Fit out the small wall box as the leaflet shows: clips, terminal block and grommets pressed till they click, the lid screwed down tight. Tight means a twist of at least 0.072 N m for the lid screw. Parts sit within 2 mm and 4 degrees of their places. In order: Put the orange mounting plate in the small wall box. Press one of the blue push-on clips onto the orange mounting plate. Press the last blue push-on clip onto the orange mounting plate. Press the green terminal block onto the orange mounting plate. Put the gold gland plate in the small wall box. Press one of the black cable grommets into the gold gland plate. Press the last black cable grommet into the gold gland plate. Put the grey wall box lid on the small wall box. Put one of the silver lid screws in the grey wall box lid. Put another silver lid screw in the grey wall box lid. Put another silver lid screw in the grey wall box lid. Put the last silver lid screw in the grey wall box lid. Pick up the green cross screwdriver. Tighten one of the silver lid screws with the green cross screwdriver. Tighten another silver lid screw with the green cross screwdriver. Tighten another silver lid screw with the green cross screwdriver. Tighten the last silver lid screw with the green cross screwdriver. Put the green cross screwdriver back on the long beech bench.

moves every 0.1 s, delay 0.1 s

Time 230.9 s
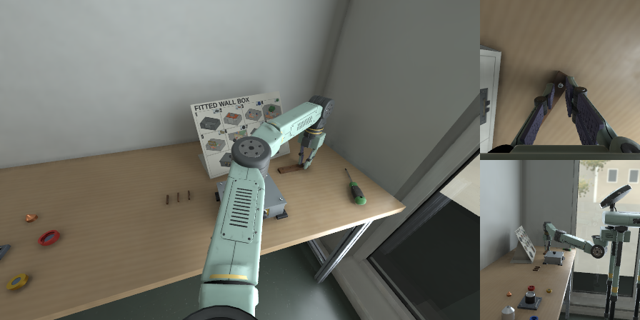C538 R573612394500600500572500431020e509561330 E484537

hold
hold
R500500500500500500480
hold
hold
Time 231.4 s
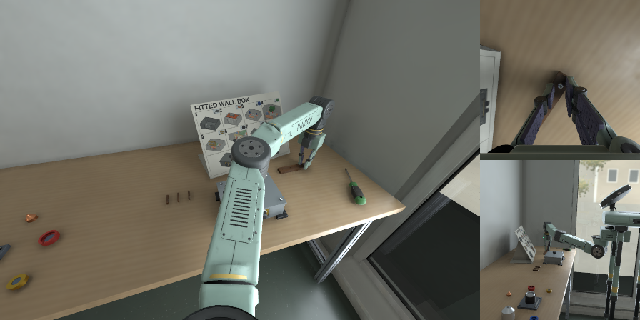C538 R573612393500600500572500431020e509562331 E484537

hold
hold
hold
hold
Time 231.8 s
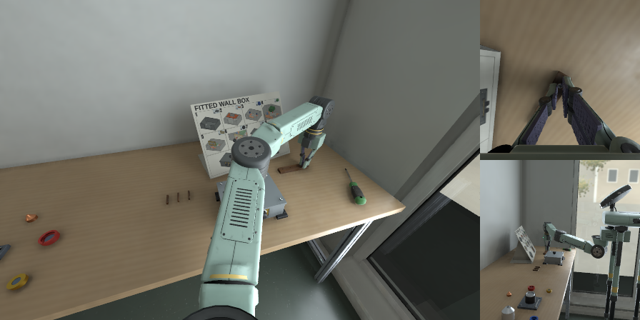C538 R573612393500600500572500431008e509562331 E484537

hold
R500497500
R500483500503500499500
R498468499506500497500
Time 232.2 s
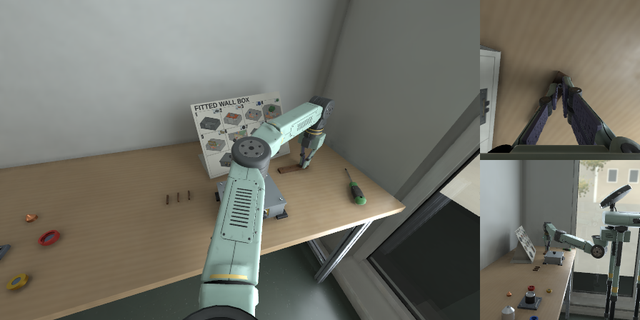C538 R573612393500600500572500431008e509561330 E484537

R490460493511500495500
R481464485514500494500
R471475476514500494500
R464485469513500494500
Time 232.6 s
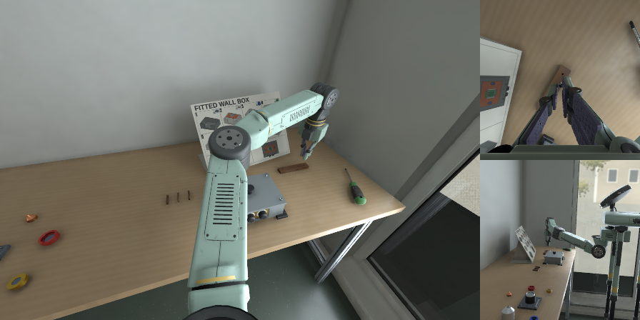C538 R569597390506599516572507431008e494552329 E484537

R462492466511500495500e431494480
R460494464509500496500
R460495464506500498500
R459495464505500500500
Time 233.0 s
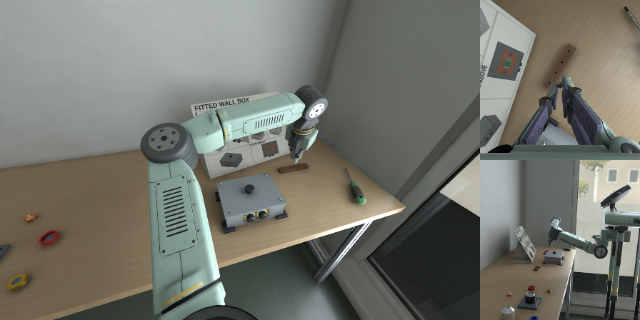C538 R554592376513593534573514433008e464548320 E484537

R460495465
R460495465500499502500
R459496464499499503500
R459496463498499503500
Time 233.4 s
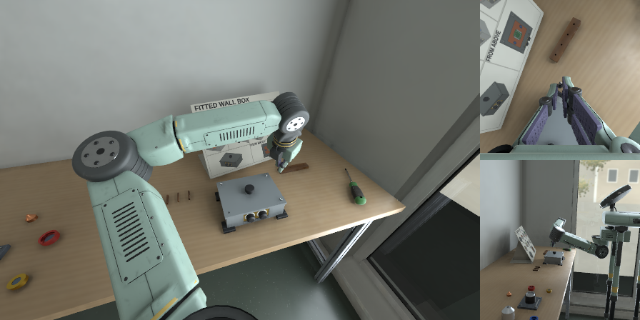C538 R536590361513591539573518434008e444546307 E484537

R458495463496500503500
R459495464493500504500e472505469
R459495464491500504500e475507470
R460496464489499504500
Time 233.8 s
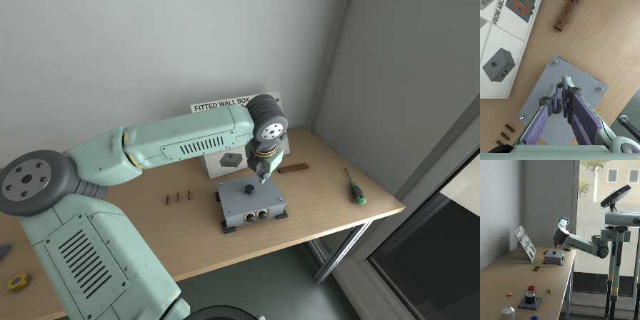C537 R519587345509593536573519434008e430546292 E484537

R459496462487499503500
R460498463485500503500
R464506467483501504500
R470514473482500504500e491502482
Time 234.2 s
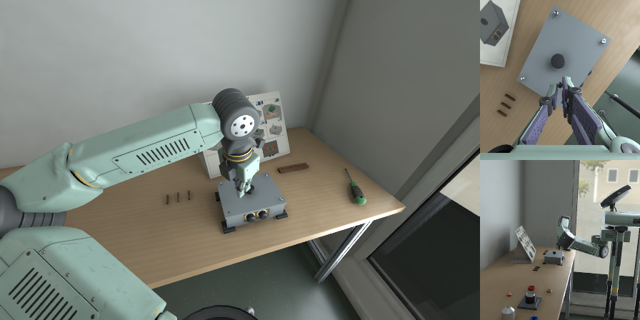C537 R502586329504598520572511432008e421550279 E484537

R483519485487500503500e497493487
R494520495492500502500e500494496
R499515499e501499501
R501508500e500502501
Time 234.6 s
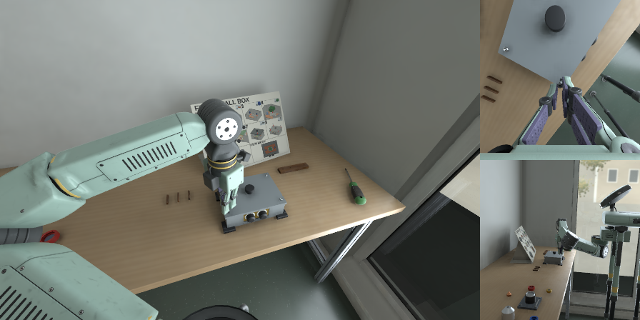C537 R493593322500600501572501431008e419549273 E484537

hold
R500501500
hold
hold
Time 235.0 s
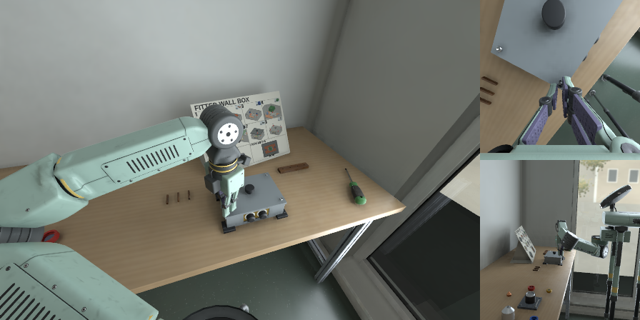C537 R494595322500600500572500431008e419549274 E484537

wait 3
R500501500
R500503500
R500506500
R500507500
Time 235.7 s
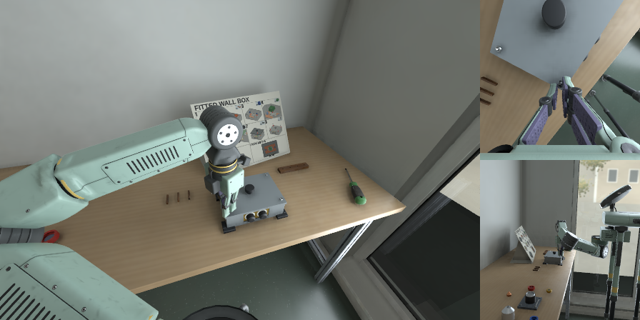C538 R493596322500600500572500431008e418550274 E484537

R500507500
R500506500
R500504500
R499501501500500500500
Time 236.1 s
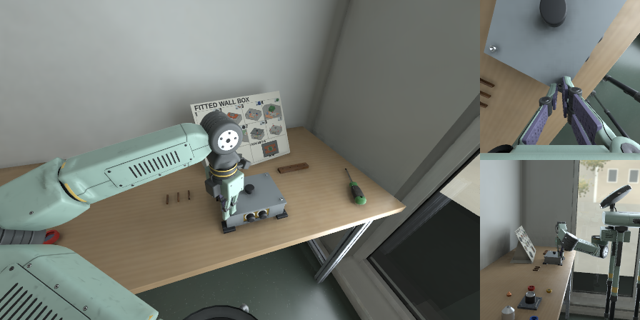C538 R494599322500600500572500431008e418551274 E484537

hold
hold
R500500501500500500522
hold
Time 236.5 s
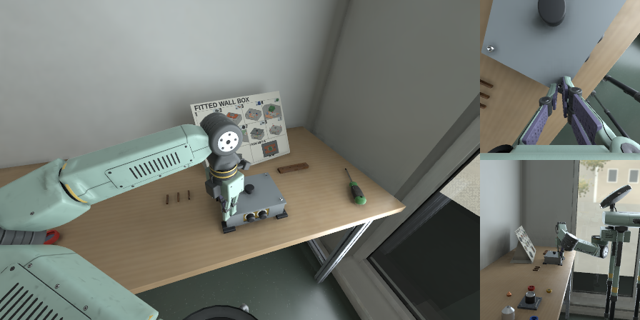C537 R494599322500600500572500431008e418551274 E484537

hold
hold
hold
R500501500
